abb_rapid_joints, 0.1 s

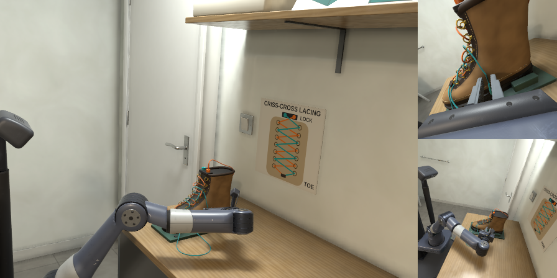R joints 30 45 44 76 113 -89, 581 -71 82, 12 97 -23, 99 -14 -9, 18. Torso joints 172. Base. Camera -205 -1167 642, 56 80 -21, 83 -56 6
MoveAbsJ [30.1,44.7,44.0,76.0,112.8,-89.0], vmax, fine, tool0;
g_MoveTo 17.7;
Set_torso [172.3];
Set_base [0.0,0.0,0.0];

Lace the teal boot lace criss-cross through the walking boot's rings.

MoveAbsJ [29.9,44.6,44.3,75.9,112.6,-89.1], vmax, fine, tool0;
g_MoveTo 13.7;
